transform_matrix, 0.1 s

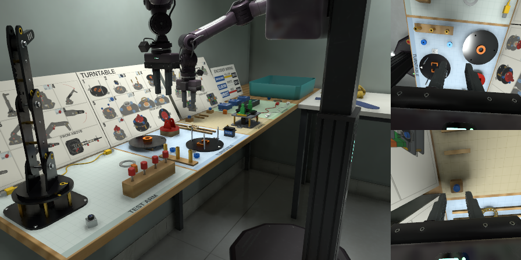R 529 -24 77, 0 0 -100, -100 0 0, 35. L 383 333 214, -1 0 -100, 100 0 -1, 34. Base. Camera -246 1094 387, 53 -79 -30, -84 -55 -1
right matrix: -0.004 -1.000 0.002 0.529 -1.000 0.004 0.004 -0.024 -0.004 -0.002 -1.000 0.077; gripper: 0.035
left matrix: 0.003 1.000 -0.006 0.383 1.000 -0.003 -0.001 0.333 -0.001 -0.006 -1.000 0.214; gripper: 0.034
base: 0.000 0.000 0.000

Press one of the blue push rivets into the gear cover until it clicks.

right matrix: -0.004 -1.000 0.005 0.527 -1.000 0.004 -0.005 -0.023 0.005 -0.005 -1.000 0.059
left matrix: 0.003 1.000 -0.006 0.383 1.000 -0.003 0.000 0.333 0.000 -0.006 -1.000 0.214
